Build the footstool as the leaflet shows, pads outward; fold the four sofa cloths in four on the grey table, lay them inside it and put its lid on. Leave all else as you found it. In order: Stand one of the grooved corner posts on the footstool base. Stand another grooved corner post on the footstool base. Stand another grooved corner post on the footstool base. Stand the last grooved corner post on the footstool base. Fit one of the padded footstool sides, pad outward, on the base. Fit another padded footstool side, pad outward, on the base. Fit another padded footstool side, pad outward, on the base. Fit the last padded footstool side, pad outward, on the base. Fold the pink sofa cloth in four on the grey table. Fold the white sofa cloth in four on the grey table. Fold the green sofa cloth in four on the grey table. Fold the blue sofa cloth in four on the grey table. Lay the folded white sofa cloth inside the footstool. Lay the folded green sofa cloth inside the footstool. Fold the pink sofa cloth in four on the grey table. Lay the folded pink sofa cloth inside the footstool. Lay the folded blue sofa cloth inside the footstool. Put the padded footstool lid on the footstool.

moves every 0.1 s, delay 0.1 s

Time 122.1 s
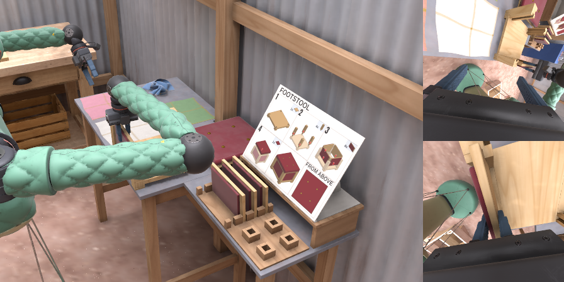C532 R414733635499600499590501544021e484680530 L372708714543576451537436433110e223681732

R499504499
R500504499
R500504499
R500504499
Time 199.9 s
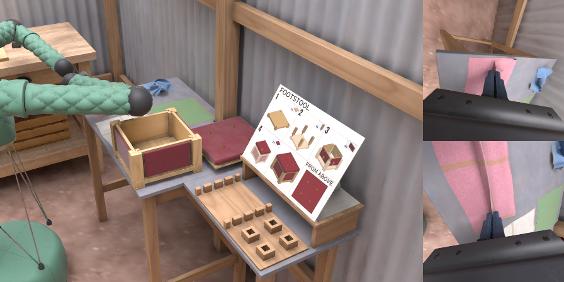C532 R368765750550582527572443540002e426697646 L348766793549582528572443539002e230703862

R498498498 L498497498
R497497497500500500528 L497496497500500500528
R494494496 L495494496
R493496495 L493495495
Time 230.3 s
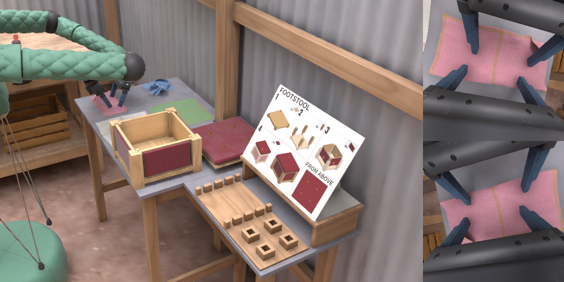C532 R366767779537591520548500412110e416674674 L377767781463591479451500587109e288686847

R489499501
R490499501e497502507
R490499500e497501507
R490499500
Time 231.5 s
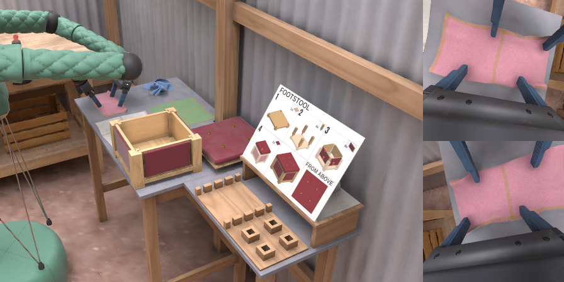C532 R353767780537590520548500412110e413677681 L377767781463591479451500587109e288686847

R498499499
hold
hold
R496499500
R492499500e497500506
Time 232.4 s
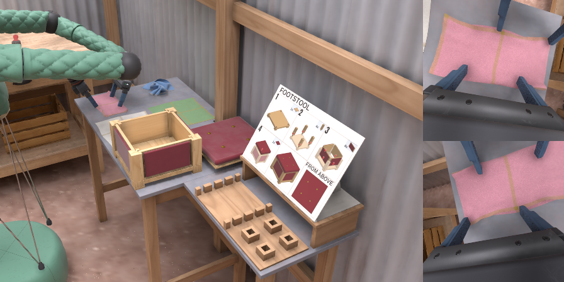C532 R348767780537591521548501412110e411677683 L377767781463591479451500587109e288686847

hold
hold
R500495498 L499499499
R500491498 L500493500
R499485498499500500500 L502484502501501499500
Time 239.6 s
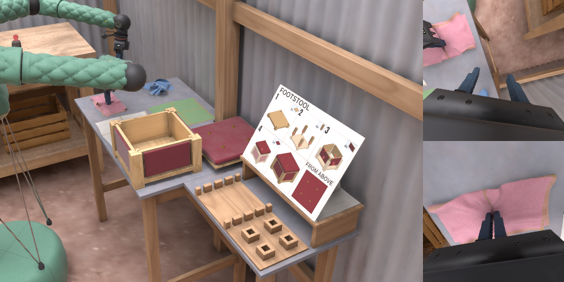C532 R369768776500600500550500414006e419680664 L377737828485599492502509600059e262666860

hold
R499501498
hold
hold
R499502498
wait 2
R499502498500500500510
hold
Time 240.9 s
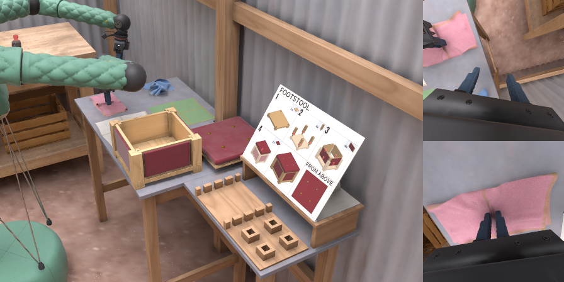C532 R369768776501600500550500414020e419680664 L377737828485599492502509600059e262666860

R500501498
hold
R499502498500500500508
hold
R499501498
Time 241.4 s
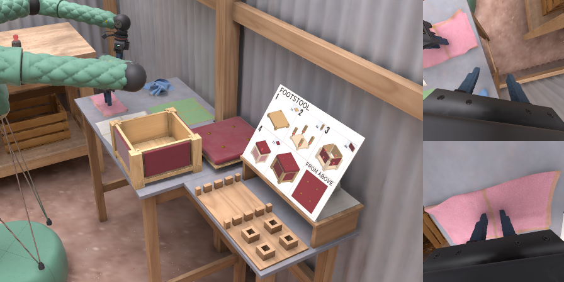C532 R369768776501600500550500414028e419680664 L377737828485599492502509600059e262666860

hold
R499502498500500500508
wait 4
R499501498
hold
hold
R499496499
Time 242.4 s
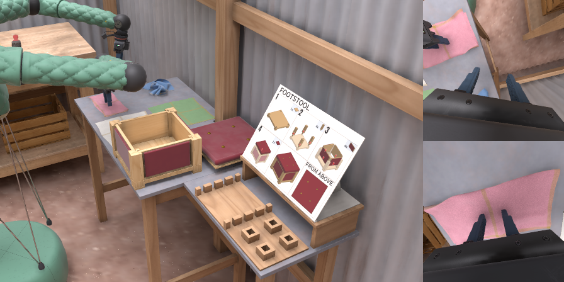C532 R369768776501600500550500414035e419680664 L377737828485599492502509600059e262666860

R499494499
R499495499
R499497498500500500528
hold
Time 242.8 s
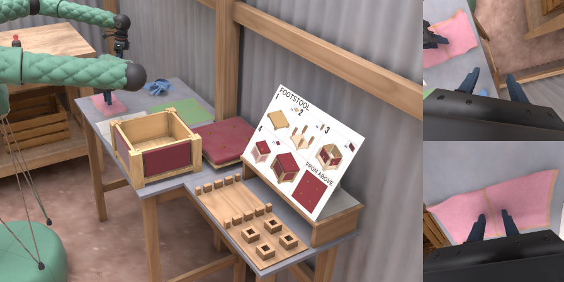C532 R369767776501600500550500414037e419680664 L377737828485599492502509600059e262666860

hold
R500499499
hold
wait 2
R500500499
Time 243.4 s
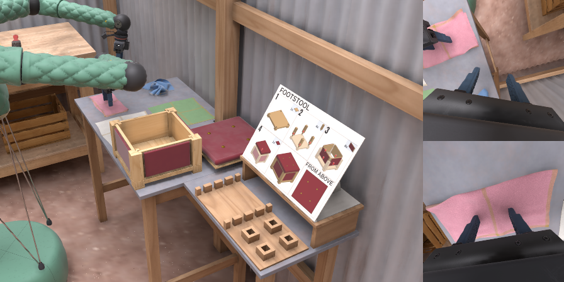C532 R369767776501600500550500414064e419680664 L377737828485599492502509600059e262666860

R500503499
R499505499
R499506498
R499506498
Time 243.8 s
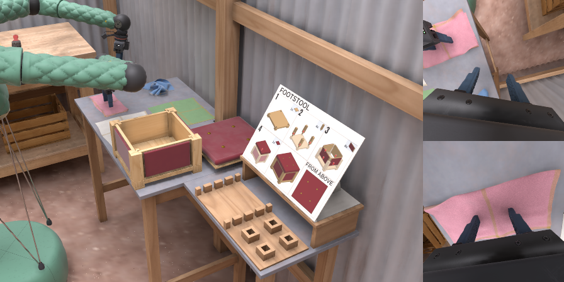C532 R369768776501600500550500414064e419681664 L377737828485599492502509600059e262666860

R499508498
hold
hold
R499509498
hold
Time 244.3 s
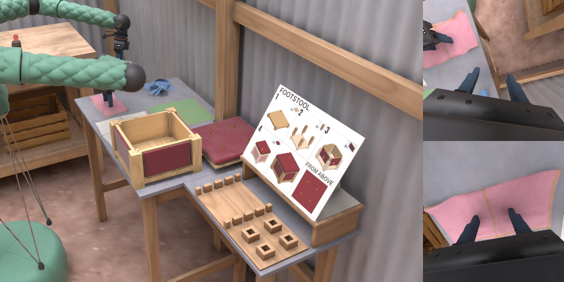C532 R369768776501600500550500414064e418681664 L377737827485599492502509600059e262666860

hold
R499508498
hold
hold
R499508498500500500494
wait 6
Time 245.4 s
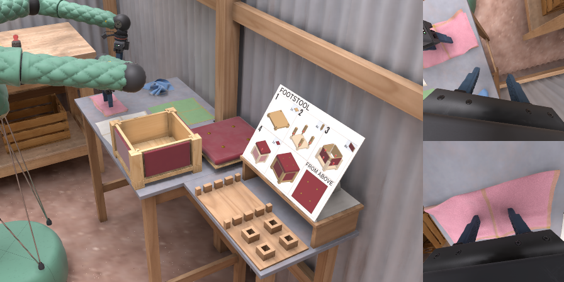C532 R369768776501600500550500414058e418681664 L377737828485599492502509600059e262666860

hold
R499509498500500500495
hold
R499508498
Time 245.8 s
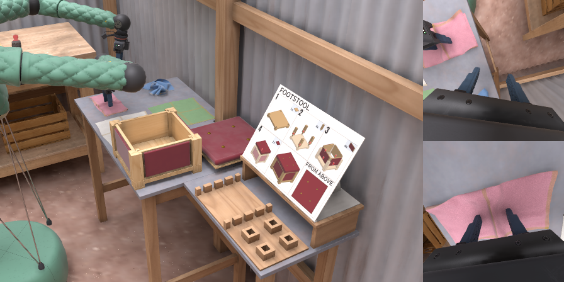C532 R369768776501600500550500414054e418681665 L377737828485599492502509600059e262666860

hold
R499508498500500500494
hold
hold
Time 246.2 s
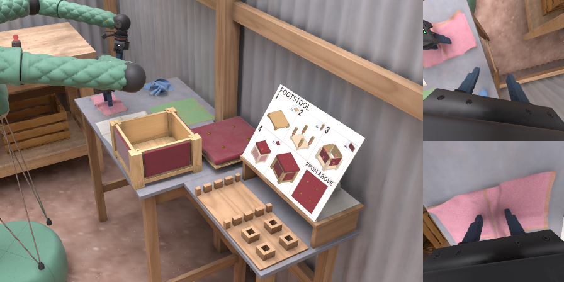C532 R369768776501600500550500414049e418681665 L377737828485599492502509600059e262666860

hold
R499509497500500500495
hold
R499508497
hold
R499509497500500500494
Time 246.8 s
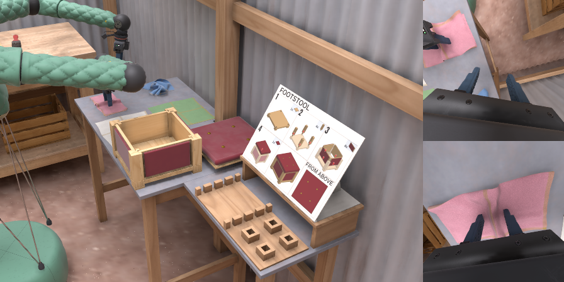C532 R369768776501600500550500414044e418681664 L377737828485599492502509600059e262666860

hold
R499508498
hold
R499509497500500500494
hold
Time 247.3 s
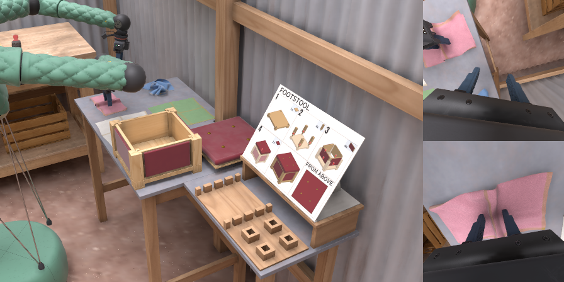C532 R369768776501600500550500414033e418681664 L377737828485599492502509600059e262666860

hold
R499508497
R499508497500500500495
hold
R499509498
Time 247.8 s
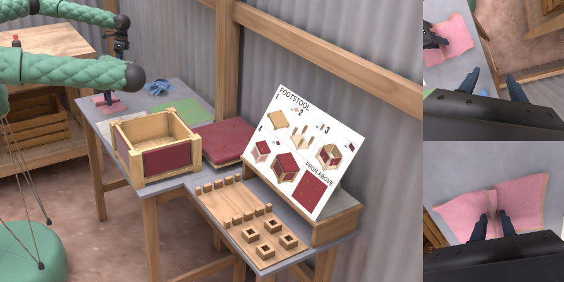C532 R369768776501600500550500414029e418681664 L377737828485599492502509600059e262666860

hold
R499508498500500500494
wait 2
R499509497
R499509497500500500495
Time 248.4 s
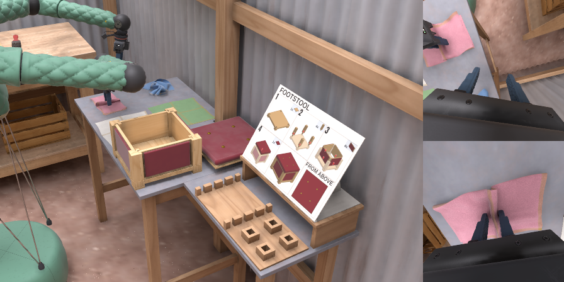C532 R369768776501600500550500414024e418681664 L377737828485599492502509600059e262666860

hold
R499508498
hold
R499509498500500500494
hold
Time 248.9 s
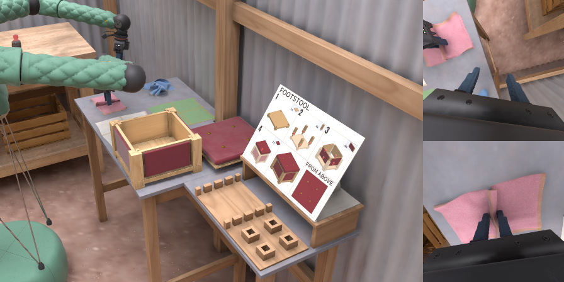C532 R369768776501600500550500414015e418681664 L377737828485599492502509600059e262666860

R499508497
hold
R499509498500500500494
hold
R499508497
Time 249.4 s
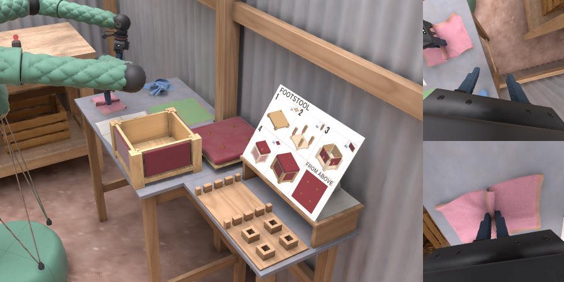C532 R369768776501600500550500414011e418681664 L377737827485599492502509600059e262666860

hold
R499508498500500500494
R499509498500500500494
R499509497500500500495
R499508497500500500495
R499508498500500500495
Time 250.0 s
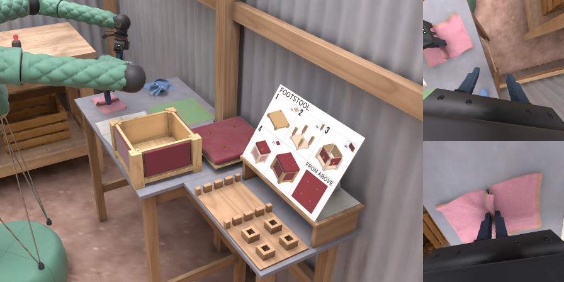C532 R369768776501600500550500414009e418681664 L377737828485599492502509600059e262666860

hold
hold
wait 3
R500501498
hold
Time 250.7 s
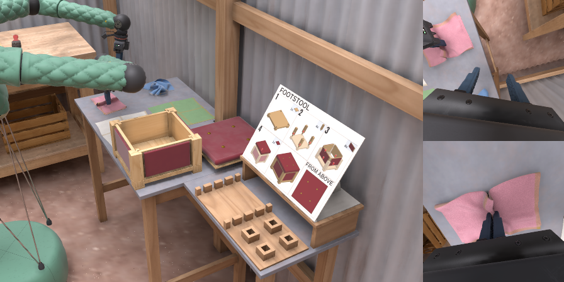C532 R369768776501600500550500414003e418681664 L377737828485599492502509600059e262666860

R499496498
R499489497
R499482498
R499477499
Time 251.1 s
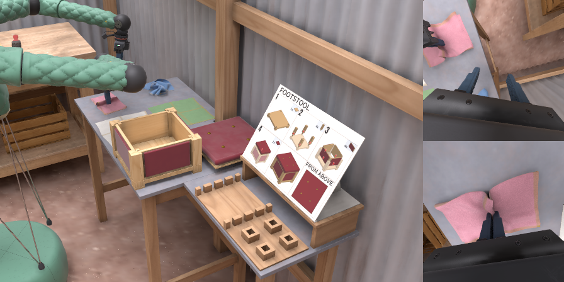C532 R369765776501600500550500414003e419679663 L377737828485598492502509600059e262666860

R498476499500499501500
R498476500e501490503
R497479503501500501500e500492505
R496481508503500502500e499497505
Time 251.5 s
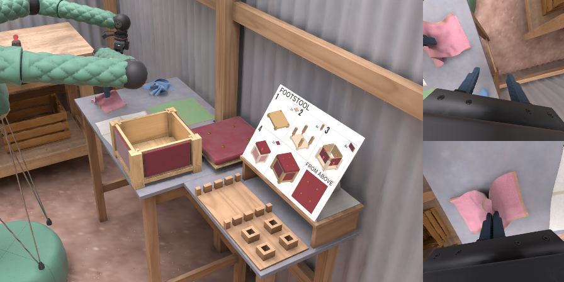C532 R369756776500600500551500414003e420674664 L377737828485599492502509600059e262666860

R493484512505500503500e498502505
R491484514506500503500
R490486515507500503500
R490486517507500504500
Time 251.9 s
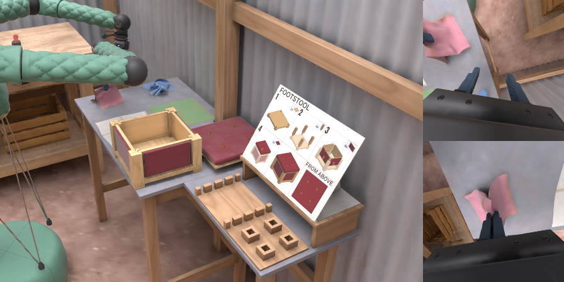C532 R366749782496600508551509414003e420674664 L377737828485599492502509600059e262666860

R489486516507500504500
R489486516507500504500
R490488514506500503500
R492489512505500503500
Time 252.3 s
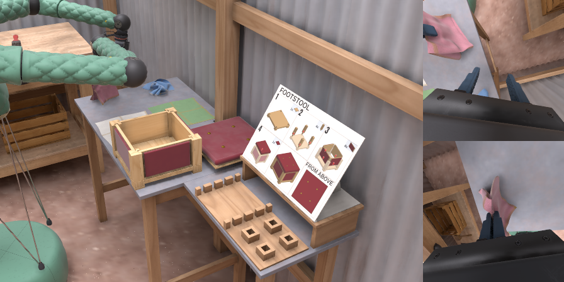C532 R361744789490598517550520416003e419677666 L377737828485599492502509600059e262666860

R495491509504500502500e498502505
R497494505503500501500
R498496502
hold
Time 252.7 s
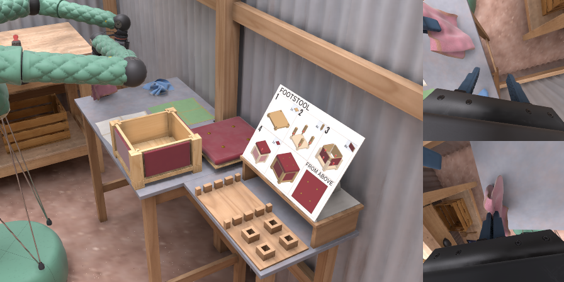C532 R359741793488597522549525417003e419676667 L377737828485599492502509600059e262666860

hold
hold
hold
hold
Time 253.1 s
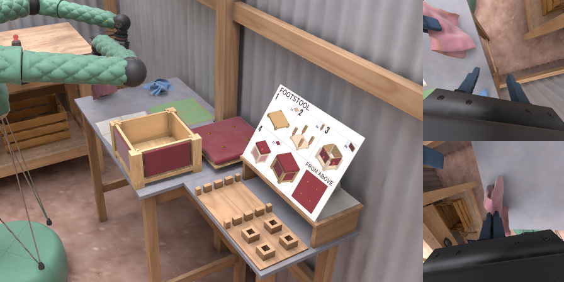C532 R359741793488597522549525417003e419676667 L377737828485599492502509600059e262666860

hold
hold
hold
hold
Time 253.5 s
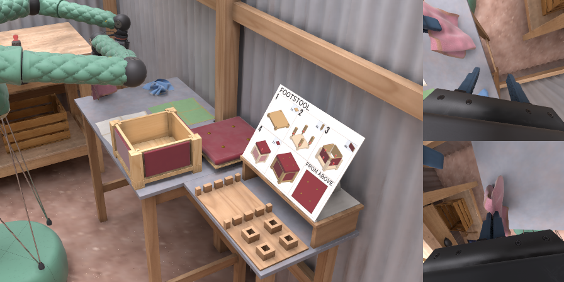C532 R359741793488597522549525417003e419676667 L377737828485599492502509600059e262666860

hold
hold
hold
hold
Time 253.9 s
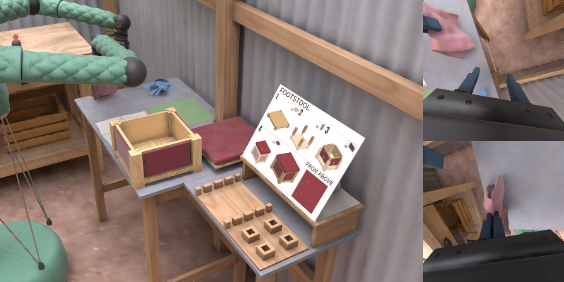C532 R359741793488597522549525417003e419676667 L377737828485599492502509600059e262666860

R499499499
Re500491505
Re502475507
Re502467509
Re501465510
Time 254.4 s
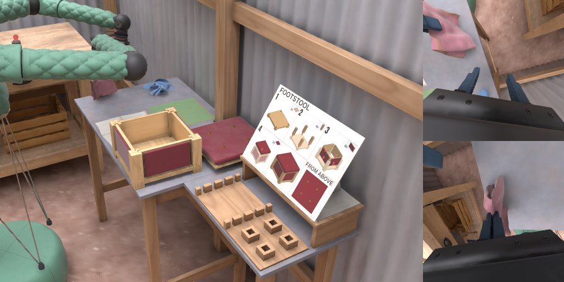C532 R359741793488597522549525417003e420666669 L377737828485599492502509600059e262666860

Re499465512
Re498468511
Re497469511
Re495468513
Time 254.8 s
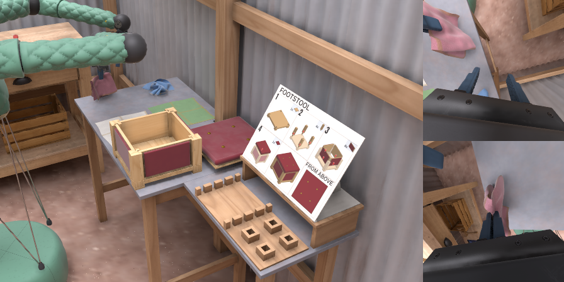C532 R359741794488597522549525417003e419650673 L377737828485599492502509600059e262666860

Re493468514 Le507503498
Re492469514
Re491473514
Re493482511
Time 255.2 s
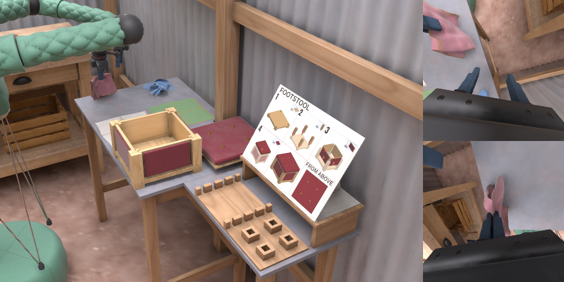C532 R359741794488597522549525417003e416634678 L377737828485599492502509600059e262666860

hold
hold
hold
hold
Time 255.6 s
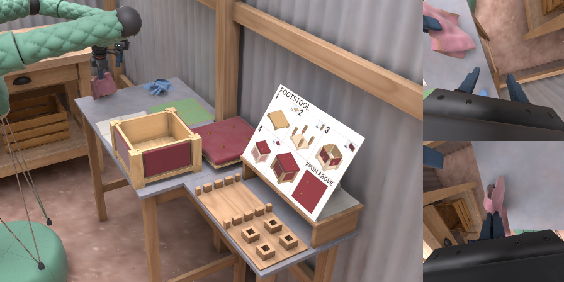C532 R359741793488597522549525417003e415632679 L377737828485599492502509600059e262666860

hold
hold
hold
R499498499502500501500
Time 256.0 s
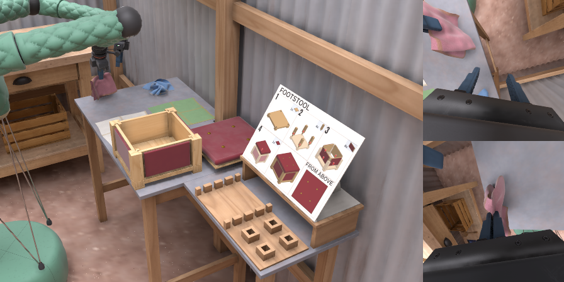C532 R359741794488597522549525417003e415632679 L377737828485599492502509600059e262666860

R499498499504500502500
R499499500506500503500
R498499501507500504500
R498499501509500505500
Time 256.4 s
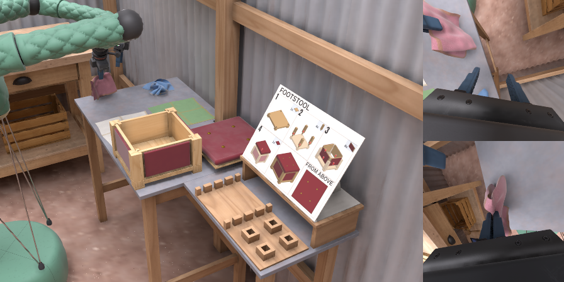C532 R359741794484594529548533419003e417635675 L377737828485599492502509600059e262666860

R498498502511500506500e509520483
R497498502512500507500
R497498503512501507500
R497498502512500506500
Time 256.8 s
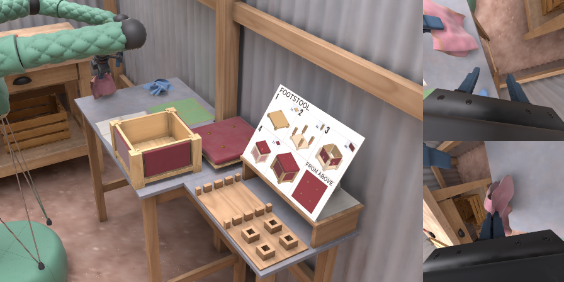C532 R358741796475586544544550426003e421642667 L377737828485599492502509600059e262666860

R497498502512500506500
R498498502512500506500
R498498502512500506500e504525486
R498498502510500506500
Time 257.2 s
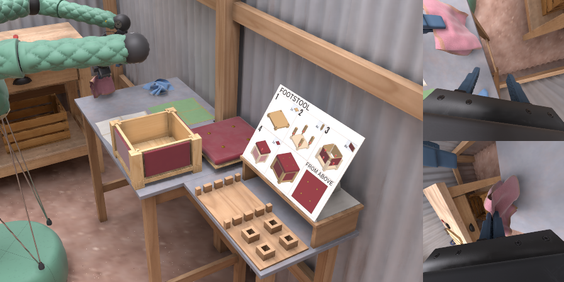C532 R357741797468575558539566436003e424652659 L377737828485599492502509600059e262666860

R497498501509501505500
R497498500507501504500
R498498499504500502500
R499498499502500501500
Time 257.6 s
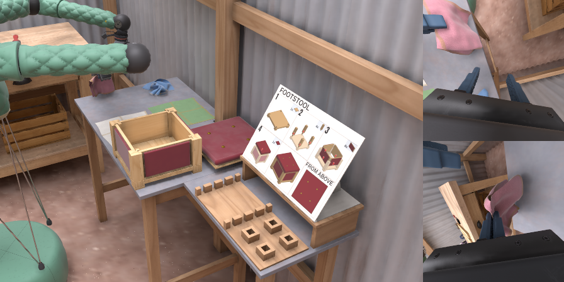C532 R357740798464567565535574442003e425658655 L377737828485599492502509600059e262666860

R498498499
hold
hold
hold
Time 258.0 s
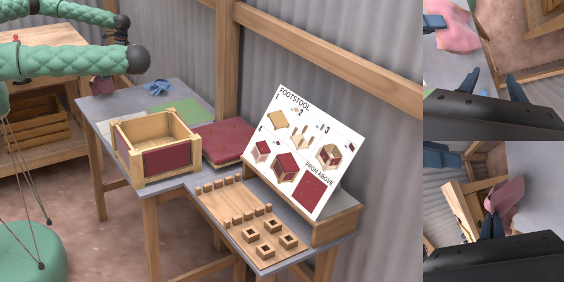C532 R357740798464567565534575443003e425658654 L377737828485599492502509600059e262666860

hold
hold
R498498498
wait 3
R499501497
R500504494499500499500
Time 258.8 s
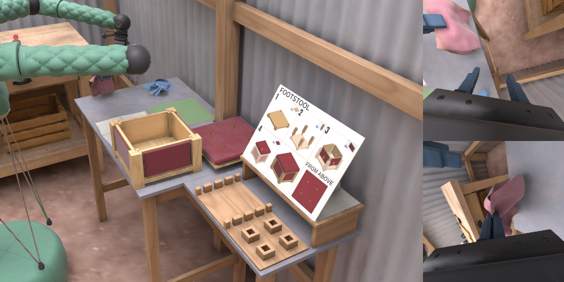C532 R357740798464567565534575443003e425658654 L377737828485599492502509600059e262666860

R502507491497499498500
R504509489496499498500
R505511487497500498500
R505511486
